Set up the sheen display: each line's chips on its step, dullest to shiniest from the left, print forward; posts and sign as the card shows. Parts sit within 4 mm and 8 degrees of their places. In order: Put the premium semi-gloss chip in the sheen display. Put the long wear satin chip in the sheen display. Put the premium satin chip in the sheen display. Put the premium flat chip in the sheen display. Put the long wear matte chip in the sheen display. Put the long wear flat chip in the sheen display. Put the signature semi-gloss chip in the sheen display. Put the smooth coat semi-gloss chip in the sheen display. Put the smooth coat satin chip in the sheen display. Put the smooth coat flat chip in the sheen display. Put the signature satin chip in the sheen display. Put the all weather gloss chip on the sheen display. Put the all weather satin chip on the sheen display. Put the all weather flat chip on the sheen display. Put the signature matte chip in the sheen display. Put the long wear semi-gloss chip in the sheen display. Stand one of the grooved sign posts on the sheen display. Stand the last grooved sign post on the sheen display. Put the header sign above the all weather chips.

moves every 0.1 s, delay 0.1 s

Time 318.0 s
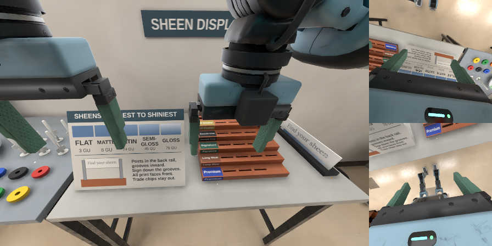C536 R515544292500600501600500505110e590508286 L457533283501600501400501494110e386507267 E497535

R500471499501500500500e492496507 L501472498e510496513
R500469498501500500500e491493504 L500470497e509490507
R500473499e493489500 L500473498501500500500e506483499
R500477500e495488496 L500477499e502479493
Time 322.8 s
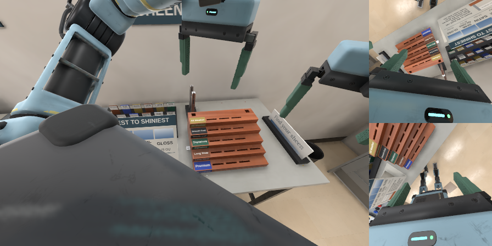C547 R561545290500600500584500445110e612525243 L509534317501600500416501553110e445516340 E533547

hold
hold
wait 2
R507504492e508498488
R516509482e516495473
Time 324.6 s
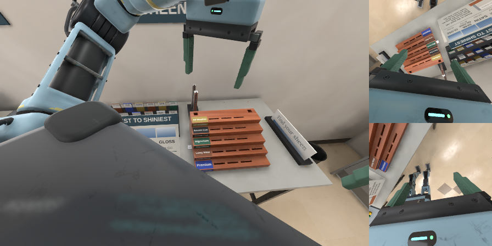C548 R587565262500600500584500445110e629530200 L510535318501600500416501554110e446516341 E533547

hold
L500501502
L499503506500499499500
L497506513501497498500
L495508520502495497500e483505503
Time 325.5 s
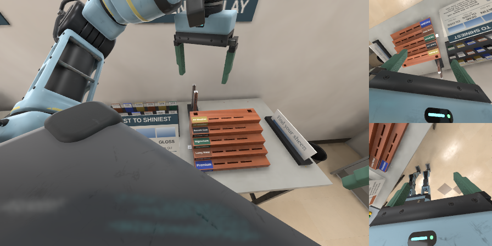C548 R587565262500600500584500445110e629530200 L506541331508600504411506546110e436520342 E533547

L477524544505491495500e461516498
L472525546507491495500e457516494
L466528545507491496500e456518491
L461528543507492497500e456518487
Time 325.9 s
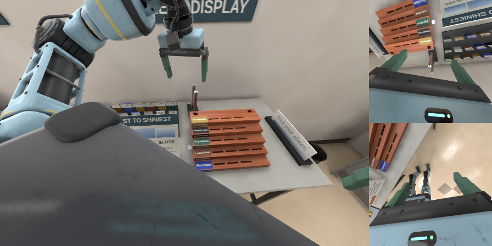C548 R587565261500600500584500445110e629530200 L495552351514598514406509534110e418526341 E533547

L457530540507492498500e457518484
L454531537508493499500e457518481
L453532532507494500500e460518479
L453529526507494501500e463516477
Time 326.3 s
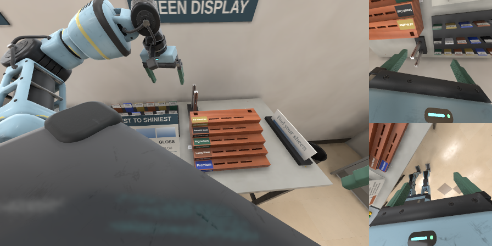C548 R587565262500600500583500445110e629530200 L476565368514596526403508524110e399534334 E533547

L453527521507495502500
L456526516506496502500
L460523512505496502500
L465519509504497502500
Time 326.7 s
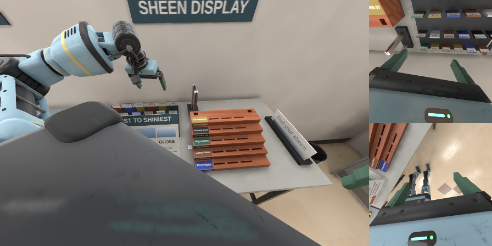C548 R587565262500600500584500445110e629530200 L456577377510593535402504517110e385542324 E533547

L472516506503498502500
L478512503503499502500
L485508501502499502500
L493504500
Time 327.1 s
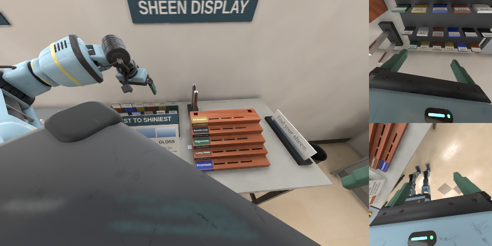C548 R587565262500600500584500445110e629530200 L445583379507592540401501515110e377545316 E533547

L498502501
hold
L500500500
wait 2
L498501501499495499496
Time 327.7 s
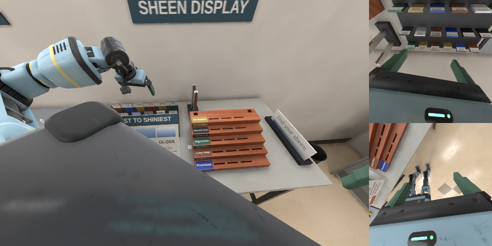C548 R587565262500600500583500445110e629530200 L443584379505591540401500514110e376545315 E533547

L495503503498489498488
L492508504497482497500
L489513505496477496491
L488516505495475495500
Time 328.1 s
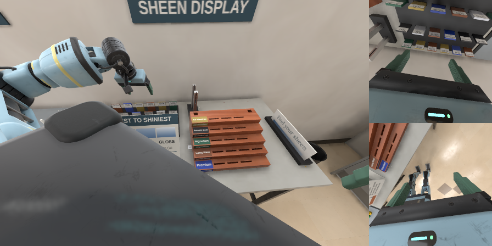C548 R587565262500600500584500445110e629530200 L441586380502592538400503498098e377545316 E533547

L488517505495474495492
L488517504495474495500
L488517505495474495491
L488516505495474495500
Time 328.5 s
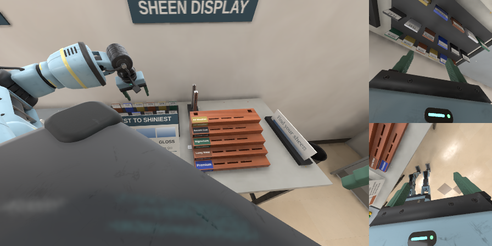C548 R587565262500600500584500445110e629530200 L436592382496595532407508465081e378546317 E533547

L489516504495474496491
L489517504495474496500
L489517505495474495492
L489517505495474495500
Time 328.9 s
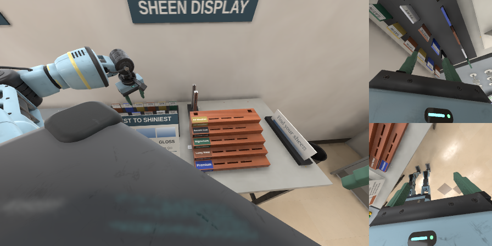C548 R587565262500600500584500445110e629530200 L431600384492598521432510427063e380546319 E533547

L489516505495474495491
L489516504495474495500
L490516504495475496493e503498504
L491517505496476496500
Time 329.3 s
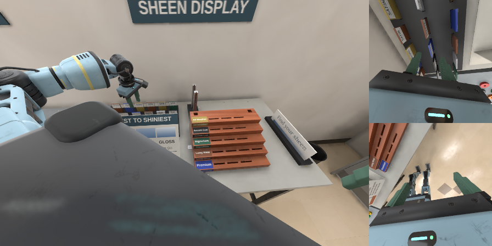C548 R587565262500600500584500445110e629530200 L426608386494599510467507406046e381547321 E533547

L492516505496477496495
L492519503496480496500
L493520503497484497500
L496518502499491498500
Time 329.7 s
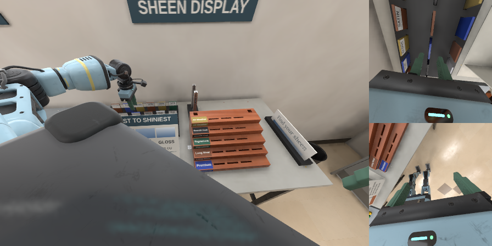C548 R587564261500600500584500445110e629530200 L422615387498600501501501400034e383547322 E533547

L499515500500497499500
L500509500500499500500
L500503500
hold
